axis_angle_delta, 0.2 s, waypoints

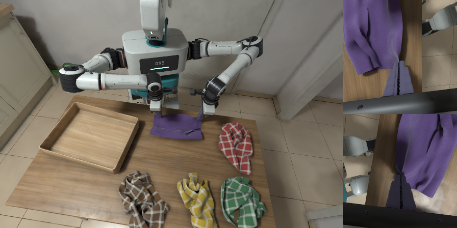R 334 -43 45, -6 11 -99, 95 -31 -9, 2. L 402 164 52, -13 -3 -99, -95 30 11, 2. Base. Camera 870 -169 800, -56 20 -80, 26 96 6

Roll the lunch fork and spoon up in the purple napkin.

right position: 0.9 -0.4 1.3; rotation: 0.46 0.81 -0.35 3.4; gripper: 0.0
left position: 1.4 -0.7 1.8; rotation: 0.22 0.90 -0.38 3.3; gripper: 0.0
base: 0.0 0.0 0.0
